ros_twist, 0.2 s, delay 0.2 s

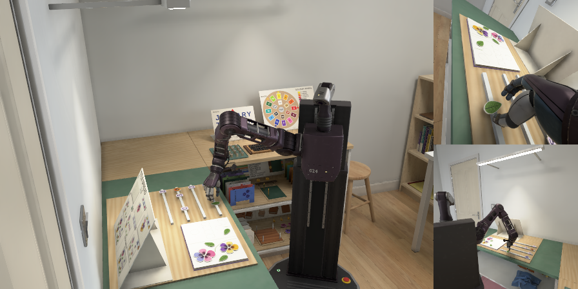R 196 -479 856, 3 4 -100, 95 -30 1, 37, tips 13 15 105, 20 65 105, 5 64 105, -8 34 55, -18 33 50. Base. Camera 1783 -24 1819, -89 -24 -39, -25 97 -3

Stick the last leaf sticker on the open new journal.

twist: {linear: {x: -0.004, y: 0.003, z: -0.012}, angular: {x: 0.01, y: 0.01, z: 0.06}}
gripper: {position: 0.037}
thumb: {thumb_x: 0.000, thumb_y: 0.000, thumb_z: 0.000}
index: {index_x: 0.000, index_y: 0.000, index_z: 0.000}
middle: {middle_x: 0.000, middle_y: 0.000, middle_z: 0.000}
ring: {ring_x: 0.000, ring_y: 0.000, ring_z: 0.000}
little: {little_x: 0.000, little_y: 0.000, little_z: 0.000}
cmd_vel: {linear: {x: 0.000, y: 0.000}, angular: {z: 0.00}}
